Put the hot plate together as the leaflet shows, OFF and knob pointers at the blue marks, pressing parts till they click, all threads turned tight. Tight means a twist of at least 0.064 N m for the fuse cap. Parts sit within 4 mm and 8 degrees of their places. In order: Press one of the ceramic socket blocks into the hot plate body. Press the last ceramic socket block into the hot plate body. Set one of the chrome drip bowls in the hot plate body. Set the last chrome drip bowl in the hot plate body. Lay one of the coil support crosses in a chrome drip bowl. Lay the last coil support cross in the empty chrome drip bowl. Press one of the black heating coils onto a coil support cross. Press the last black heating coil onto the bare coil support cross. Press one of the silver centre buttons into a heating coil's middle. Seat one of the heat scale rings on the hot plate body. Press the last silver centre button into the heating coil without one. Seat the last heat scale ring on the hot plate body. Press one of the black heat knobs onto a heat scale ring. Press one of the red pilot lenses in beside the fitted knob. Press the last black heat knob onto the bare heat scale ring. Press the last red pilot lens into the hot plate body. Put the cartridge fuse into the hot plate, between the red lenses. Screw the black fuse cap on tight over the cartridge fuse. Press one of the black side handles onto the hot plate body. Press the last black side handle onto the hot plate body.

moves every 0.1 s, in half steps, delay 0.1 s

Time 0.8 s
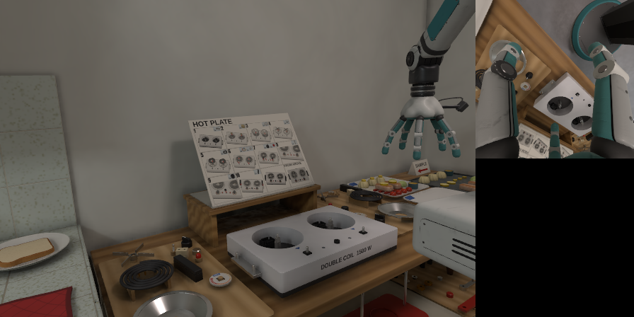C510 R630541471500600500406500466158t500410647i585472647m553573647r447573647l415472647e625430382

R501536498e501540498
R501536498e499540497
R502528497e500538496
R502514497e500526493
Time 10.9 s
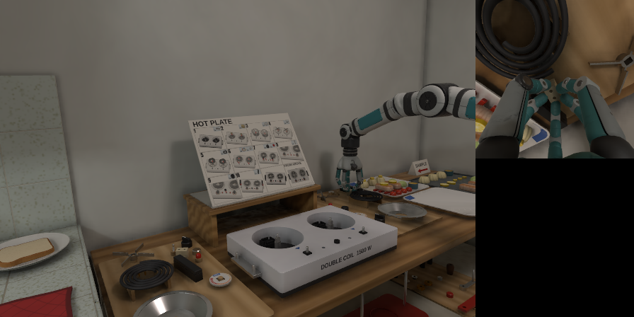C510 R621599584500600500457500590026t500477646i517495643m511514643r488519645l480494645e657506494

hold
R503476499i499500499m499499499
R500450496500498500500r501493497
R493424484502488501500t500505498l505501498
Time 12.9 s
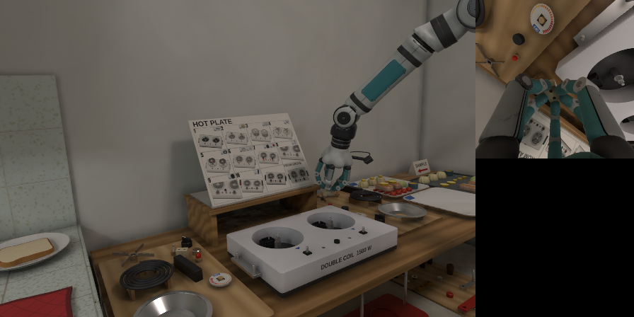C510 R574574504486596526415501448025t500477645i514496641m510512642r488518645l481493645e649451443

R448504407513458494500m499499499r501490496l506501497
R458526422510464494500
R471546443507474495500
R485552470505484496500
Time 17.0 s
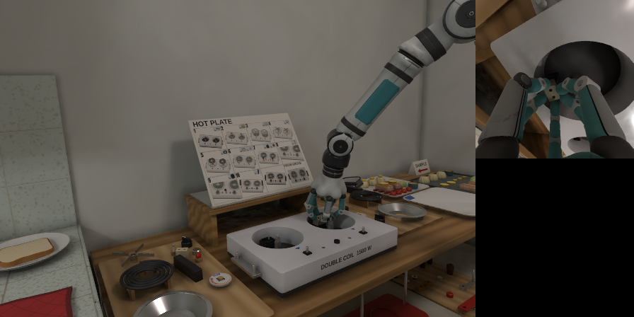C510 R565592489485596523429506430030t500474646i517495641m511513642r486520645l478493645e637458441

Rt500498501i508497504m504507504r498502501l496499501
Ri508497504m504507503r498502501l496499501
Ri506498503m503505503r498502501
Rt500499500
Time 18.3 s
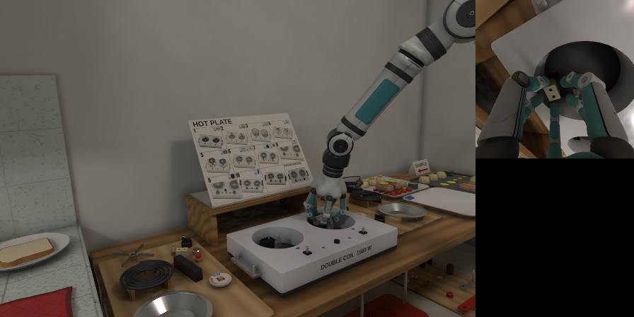C510 R565591489485596522429506430042t500471646i528491646m517523647r483523646l472491647e638458441

R501486505477500484500t500508500i492503500m495493500r505493500l509503500
R499488506469500482500t500510500i490503500m494491500r506491500l511503500
R499486506471500483500t500511500i489504500m493491500r507491500l511503500
R501492503483500490500t500503499i496501498m497496498r503496498l505501498
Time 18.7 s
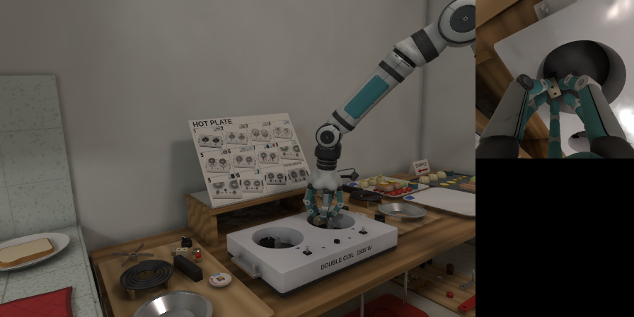C510 R565588489497600505430501429024t500480647i520493647m512516647r488516647l481494647e635463446

Rt500509495i486505493m491488492r508488493l514505492
Rt500502500i498501500m498498500r501498500l503501500
R501498498500500500500i499500502r501499502
Rt500500503i501500503
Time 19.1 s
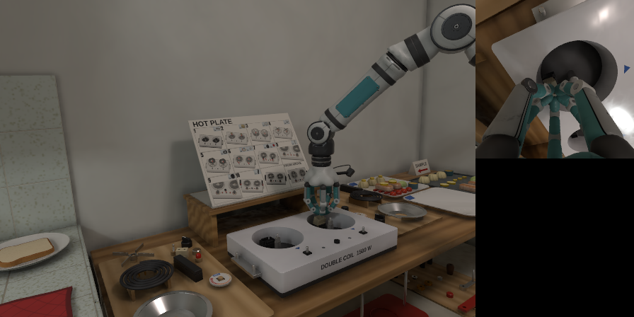C510 R565588489500600500430500429010t500486645i512496645m507510645r492510645l489496645e634464447

R503500499t500505497i492503495m495493495r506493495l509503495
Rt500501500i499500500m500499500r500499500l500500499
Ri501500501m501501501l499500501
Rr499501501
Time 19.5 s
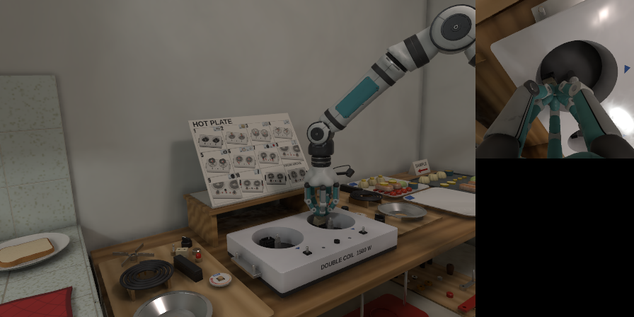C510 R565588489500600500430500429010t500486647i512496647m508510647r492510647l488496647e634464447

R502500501
R502502501
R502502501l500500499
R502502501
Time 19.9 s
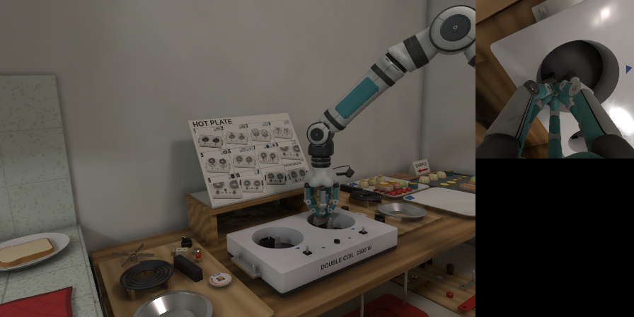C510 R565589490500600500430500429011t500486647i513496647m508511647r492510647l488496647e634464447

R502502501
R501502503
R500502504
R500502504
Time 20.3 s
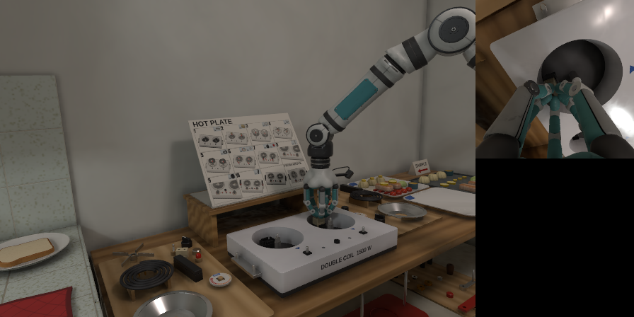C510 R564590490500600500430500429010t500486647i513496647m508511647r492510646l488496646e633465448

hold
hold
hold
R503504499
R503510499
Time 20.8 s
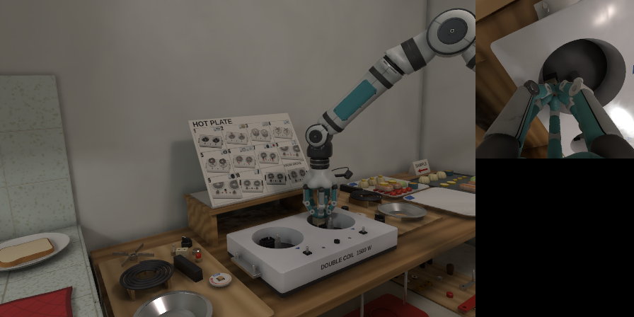C510 R564590491500600500430500429010t500487647i513496647m508511647r492510646l488496646e633466448

R503516499
R503520499m499500499
R503520499
Rr499500501l499500501
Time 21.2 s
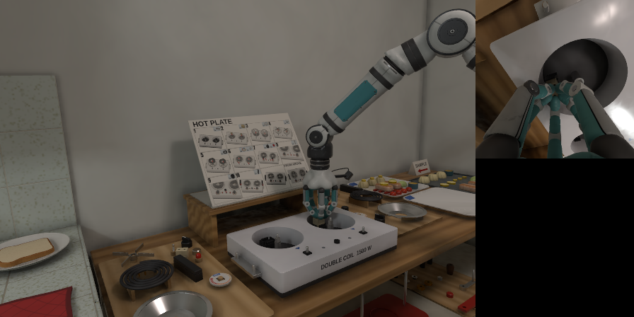C510 R564591491500600501429500429010t500487646i513496647m509511647r493510646l488496646e633466448

Rm498499499
hold
Rt500499502r498500502
Rl498500502
R503514499t500497502i502499500m499500499r496503502l496499502
R503494499t500494502i503499500m500502499r494505502l495498501
R503466499t500496501i501500500m498500499r496503501l497499501
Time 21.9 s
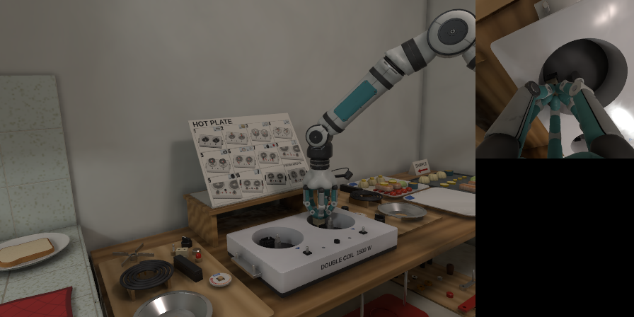C510 R564589491500600500430500429015t500484648i515495647m508512646r490513648l485495647e633466448

R504434498t500495500i503499500m501503500r497504500l496498500
R507422492t500495499i506498500m504505501r498504499l495498500
R510440487t500492499i509497500m507508501r496507499l492497499
R511464485t500491499i511496500m508509500r495508499l490497499
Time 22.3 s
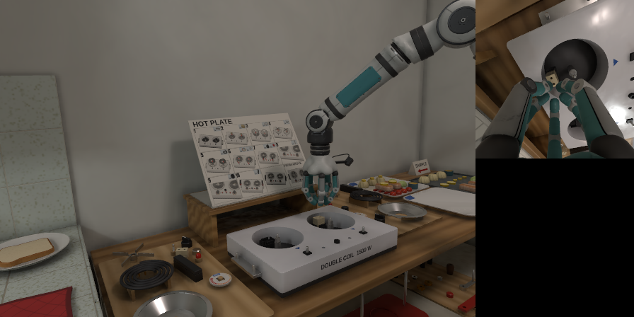C510 R565577490500600500430500429025t500479647i519494647m511516647r488517647l481494647e638459444

R509484489t500490500i510496500m507509500r494509500l489497500
hold
hold
hold
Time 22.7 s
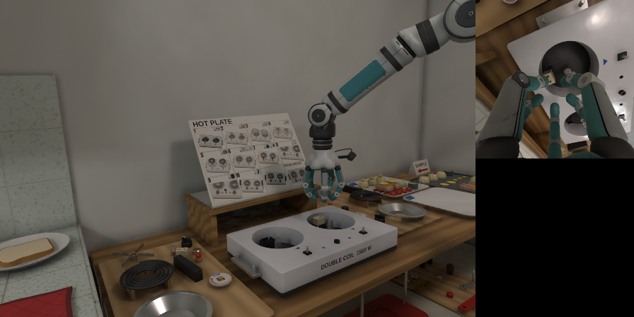C510 R565575488500600500430500429045t500469647i528490647m518524647r482525647l471491647e639458443

Ri501500500 B500501500
B500505500
B500513500
B500523500
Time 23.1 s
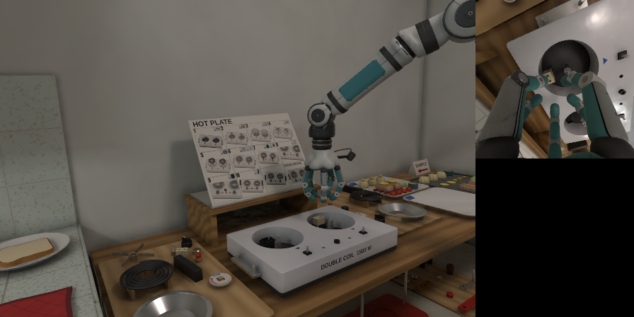C510 R564575487500600500430500429046t500469647i529490647m518525647r482525647l470491647e637458442

B500533500
B500541500
B501547500
B501552500
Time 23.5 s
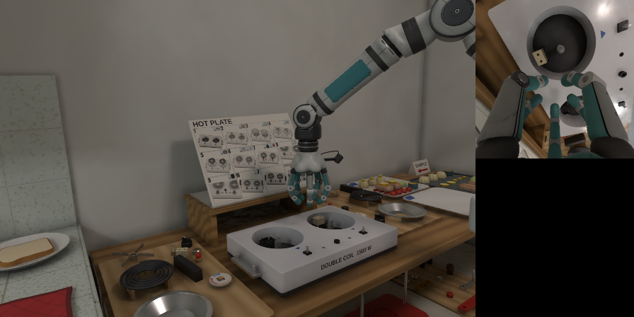C510 R545575477500600500430500429046t500469647i529490647m518525647r482525647l470491647e622458434

B500555500
B500557500
B501558500
B501557501
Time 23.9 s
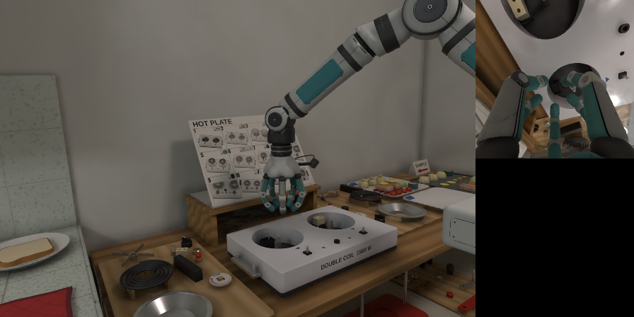C510 R523575465500600500430500429046t500469647i529490647m518525647r482525647l470491647e600458421

B500554501
B500550500
B500544500
B500536500
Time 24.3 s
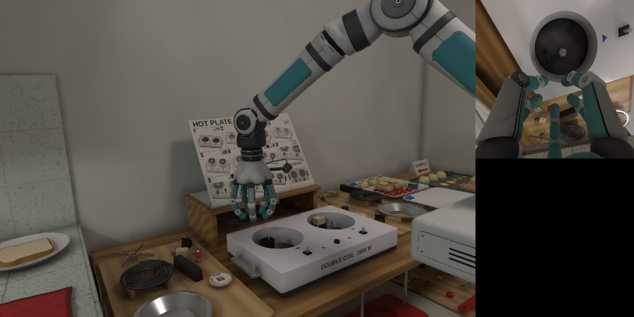C510 R504575454500600500430500429046t500469647i529490647m518525647r482525647l470491647e580458410

B500528500
B500519500
B500510500
hold
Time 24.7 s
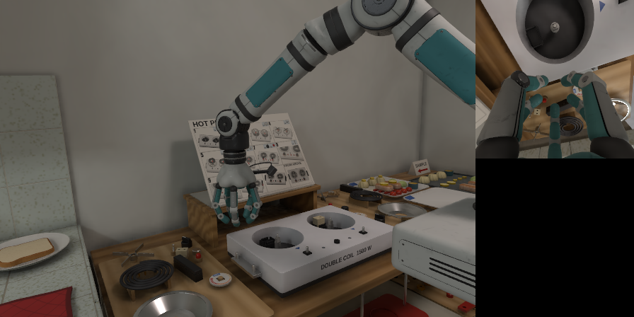C510 R498575451500600500430500429046t500469647i529490647m518525647r482525647l470491647e572458406

hold
hold
hold
hold
